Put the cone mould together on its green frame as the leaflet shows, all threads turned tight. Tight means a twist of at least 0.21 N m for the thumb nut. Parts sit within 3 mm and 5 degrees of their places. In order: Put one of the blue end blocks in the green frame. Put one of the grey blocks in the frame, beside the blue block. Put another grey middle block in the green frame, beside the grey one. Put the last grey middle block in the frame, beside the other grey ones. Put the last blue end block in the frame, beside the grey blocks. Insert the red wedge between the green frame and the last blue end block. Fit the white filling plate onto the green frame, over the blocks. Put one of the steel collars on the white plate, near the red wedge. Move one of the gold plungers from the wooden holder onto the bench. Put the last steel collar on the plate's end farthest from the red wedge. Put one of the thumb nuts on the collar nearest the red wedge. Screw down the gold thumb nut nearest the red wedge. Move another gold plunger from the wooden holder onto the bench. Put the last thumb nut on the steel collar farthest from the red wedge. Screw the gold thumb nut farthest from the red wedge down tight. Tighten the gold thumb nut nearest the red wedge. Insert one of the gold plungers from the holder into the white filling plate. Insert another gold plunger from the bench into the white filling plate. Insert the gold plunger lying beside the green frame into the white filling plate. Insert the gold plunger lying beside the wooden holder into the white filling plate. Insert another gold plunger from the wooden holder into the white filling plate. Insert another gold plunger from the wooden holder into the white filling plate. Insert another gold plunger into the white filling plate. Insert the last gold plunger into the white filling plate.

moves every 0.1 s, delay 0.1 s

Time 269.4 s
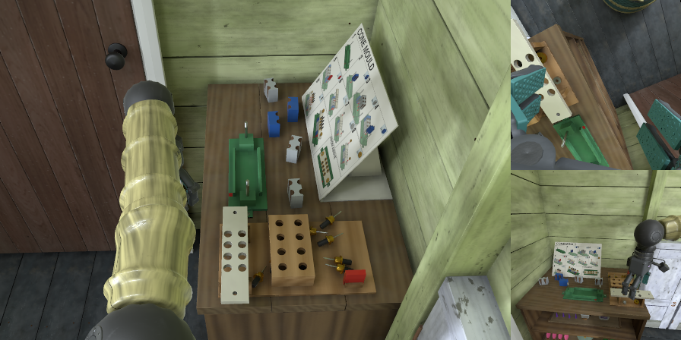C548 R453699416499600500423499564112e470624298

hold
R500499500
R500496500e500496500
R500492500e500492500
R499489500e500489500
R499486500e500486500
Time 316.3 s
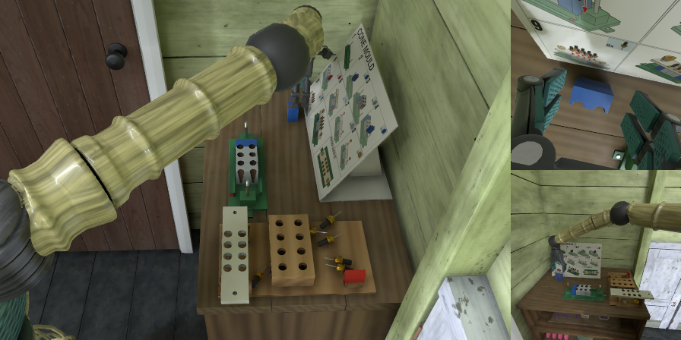C548 R532734539500600500497500400078e508629432

R498516502500499500500
R498523502
R499523501
R498518500
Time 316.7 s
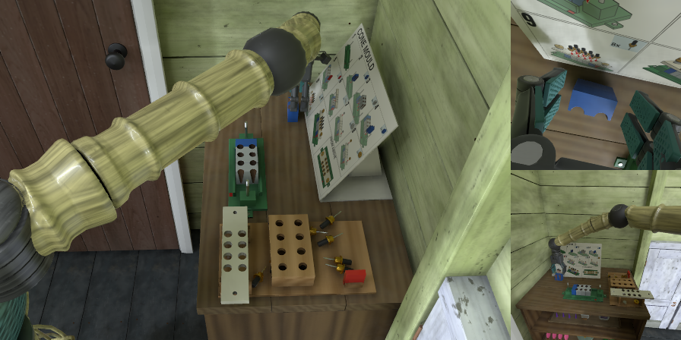C548 R532740540500600500498500400078e506633434

R499511499
R500504500
hold
hold
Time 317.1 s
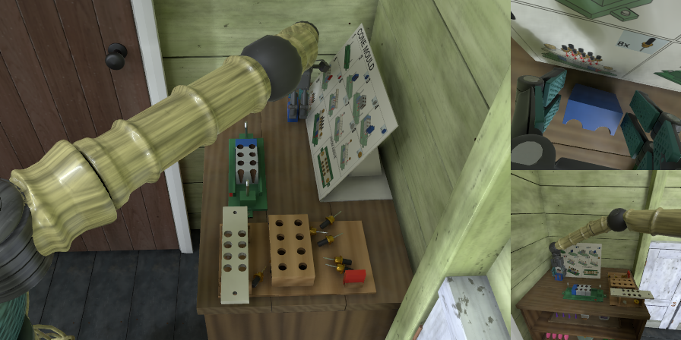C548 R531746540500600500498500400078e505637435

hold
R499499499500500499470
hold
R499499500500500500500
hold
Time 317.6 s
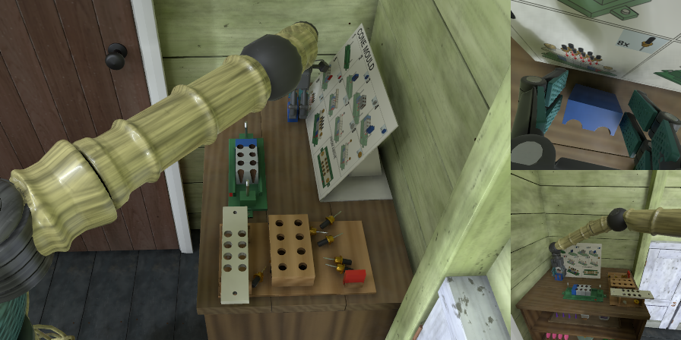C548 R531746540500600500498500400067e505636435

hold
hold
R500495500
R500487500
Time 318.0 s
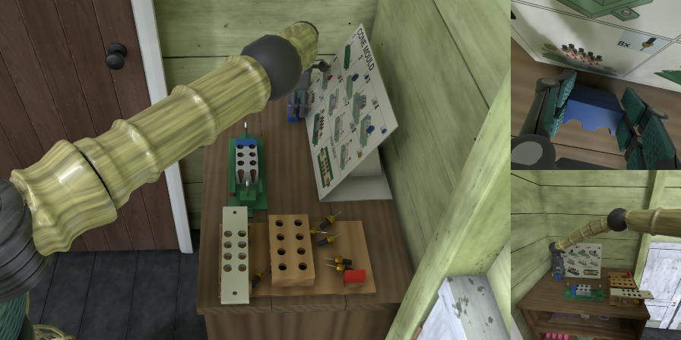C548 R531746540500600500498500400057e505636435

R499478496500504500500e508484492
R497472490500511500500e513475485
R494473475500518500500e521466475
R489477458500524500500
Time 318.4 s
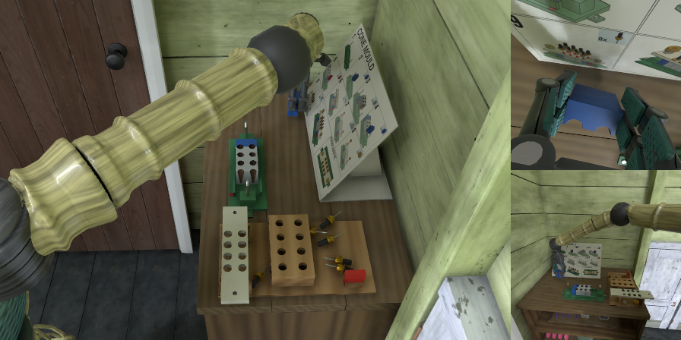C548 R531737537500600500487500401057e508630431

R483480445500528501500
R479479440500528501500
R475479440500527501500e519454457
R472478441499527501500e514457459
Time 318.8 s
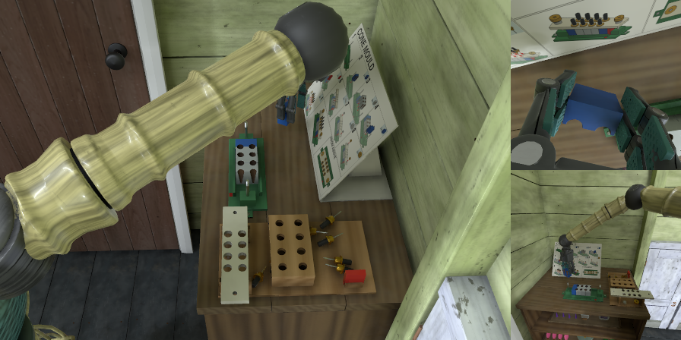C548 R523729514501600501449502414057e519609414

R470479442499528501500e509459462
R468481443499529501500e505461465
R467488442499531500500e501464470
R466497442499532500500e497468477
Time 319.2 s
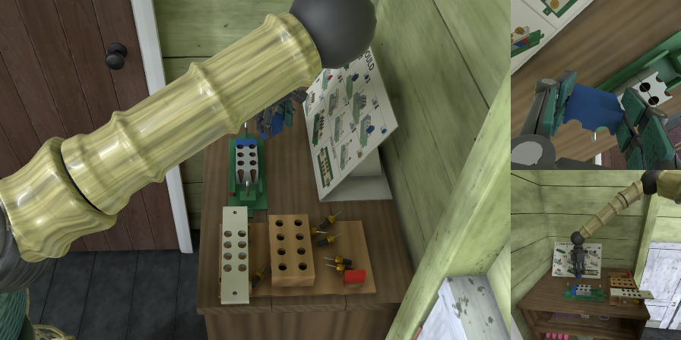C548 R510721489501600501418501443057e523591397

R468508444499532501500e495474485
R472518449499531501500e493481496
R478521459499526501500e493489503
R486517473499517501500
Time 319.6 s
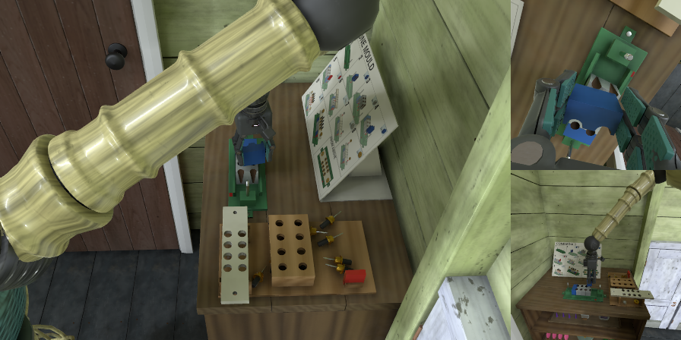C548 R497726466501600501401501485057e521579390

R492510485499509500500
hold
R499500499500501500500
hold
